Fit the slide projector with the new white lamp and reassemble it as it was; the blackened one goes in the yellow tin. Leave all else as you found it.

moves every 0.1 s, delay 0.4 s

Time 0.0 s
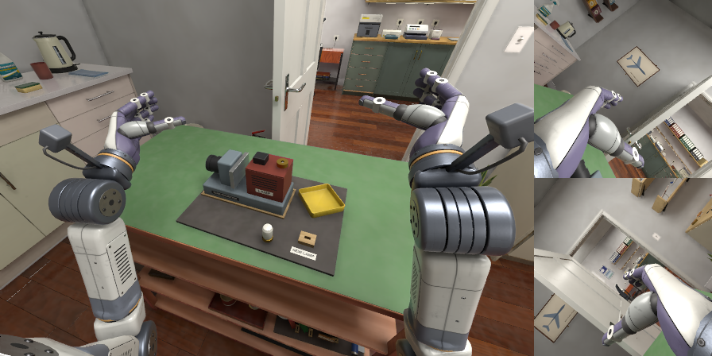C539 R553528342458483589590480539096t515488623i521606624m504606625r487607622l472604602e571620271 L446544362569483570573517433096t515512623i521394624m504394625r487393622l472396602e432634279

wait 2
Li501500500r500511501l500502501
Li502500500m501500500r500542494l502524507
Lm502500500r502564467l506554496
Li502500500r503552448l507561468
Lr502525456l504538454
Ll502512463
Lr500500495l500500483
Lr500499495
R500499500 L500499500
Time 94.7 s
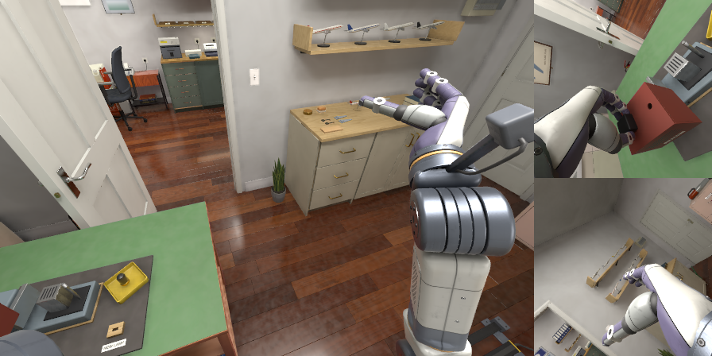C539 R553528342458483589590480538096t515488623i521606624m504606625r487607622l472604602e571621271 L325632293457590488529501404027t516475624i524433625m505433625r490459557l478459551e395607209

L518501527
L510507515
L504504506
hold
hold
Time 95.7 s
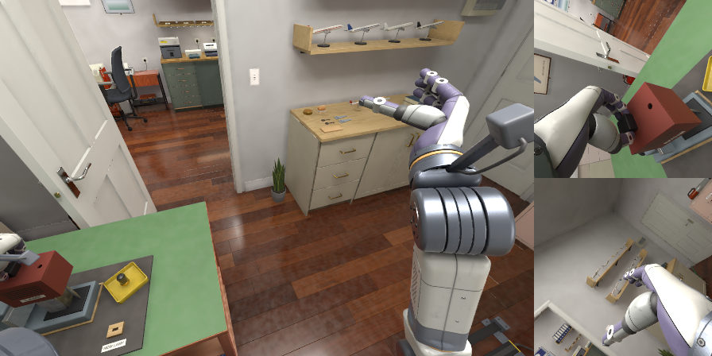C539 R553528342458483589590480539096t515488623i521606624m504606625r487607622l472604602e571621271 L342628319460591489528501404027t516475624i524433625m506433625r490457556l478458551e386609226

L501520501
L501526500
L501529499t502466487
L500529499
L500526500
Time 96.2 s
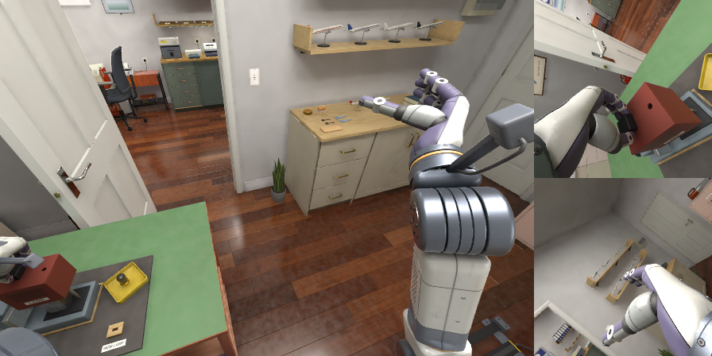C539 R553528342458483589590480539096t515488623i521606624m504606625r487607622l472604602e571620270 L341633320461591488527499404027t516475624i524433625m506433625r490457556l478458551e387610226

L500523500
L501517500
L501511500
L501508500
L500508500
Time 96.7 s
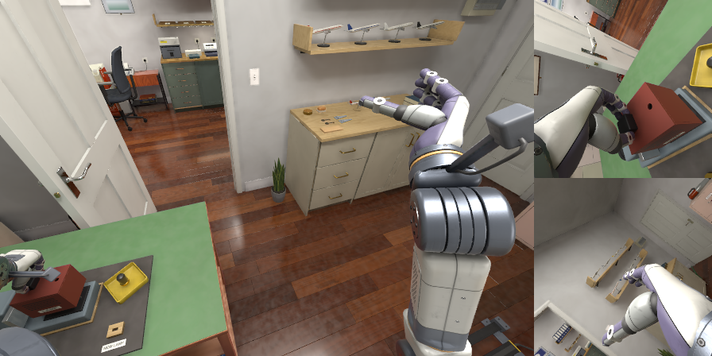C539 R553528342458483589590480539096t515488623i521606624m504606625r487607622l472604602e571620270 L341647320460591488528499404027t515475624i524433625m506433625r490457556l478458551e392614225

L500508500
L500507500
L501504500
hold
hold
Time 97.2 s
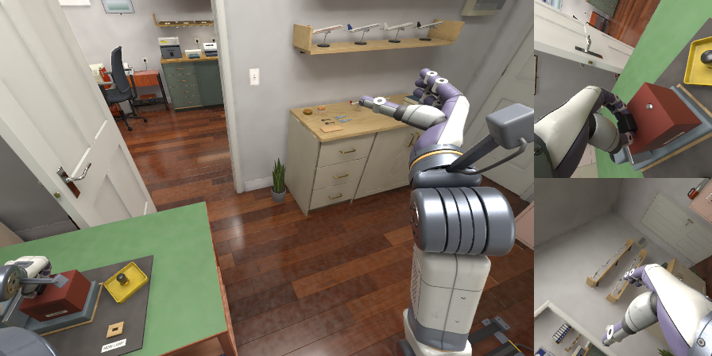C539 R553528342458483589590480539096t515488623i521606624m504606625r487607622l472604602e571620270 L341654320460591488527499404027t515475624i524433625m506433625r490457556l478458551e394616225

hold
Lt501482495i499509498m500509497
Lt500499500i500500501m500501500
L500501500t500502500i500498500m500498500
L499500499t500504500i500496500m500496500
L499496499t500507499i500491499m500491499r500501502l500501501
L500488499i500491500m500492500r500503503l501502505
L501479500t500503500i500495500m500496500r500502506l500501504
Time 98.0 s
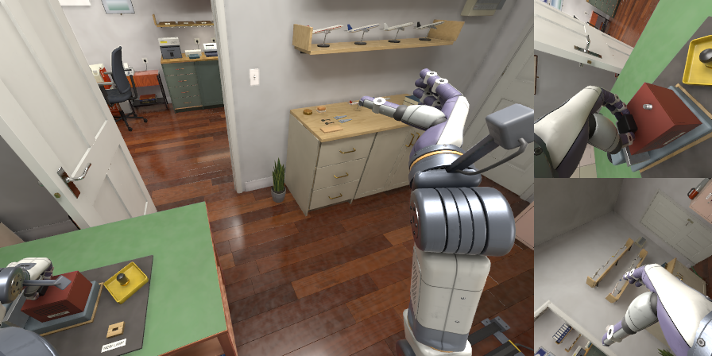C539 R553528342458483589590480538096t515488623i521606624m504606625r487607622l472604602e571621271 L341655320460591489527500404028t515476624i523433626m506433625r490457556l478458551e394616226

L501475498500499500500t500499500i500499500r500501504l501502504
L501480495501495499500i500501500l500501505
L500489492503491498500r500500502
L501499489504486497500r500500502
L502504487505483496500r500500502
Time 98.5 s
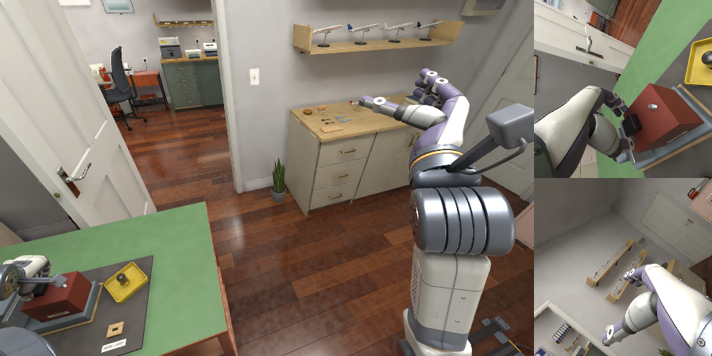C539 R553528342458483589590480538096t515488623i521606624m504606625r487607622l472604602e571621270 L342651320460591488527499404045t515484624i523424626m506424625r490459559l478460554e393615225

L502506486505482496500r500500502l501500501
L503507485505482496500r500500502
L503508484505482496500r500500502
L502508484505482496500
L502508484505482496500
